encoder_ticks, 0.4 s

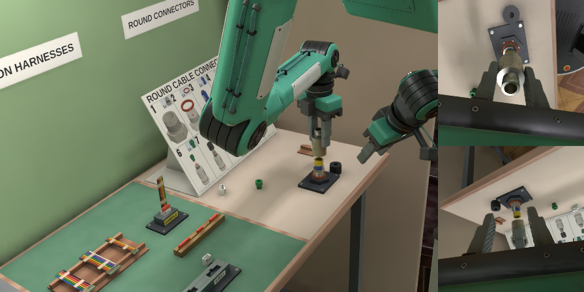R joints -8 28 -79 119 -36 -85 81, 210 -58 955, 56 0 -83, 0 100 0, 45. L joints 21 6 -66 90 22 -92 154, 381 -60 924, -1 -1 -100, -100 2 1, 34. Torso joints 945. Base. Camera -498 709 1528, 78 -43 -46, -52 -85 -9
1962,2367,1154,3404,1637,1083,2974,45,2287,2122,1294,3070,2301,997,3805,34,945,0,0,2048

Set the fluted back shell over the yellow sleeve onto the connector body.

1962,2367,1154,3404,1637,1083,2974,45,2280,2120,1299,3061,2293,1006,3819,24,945,0,0,2048
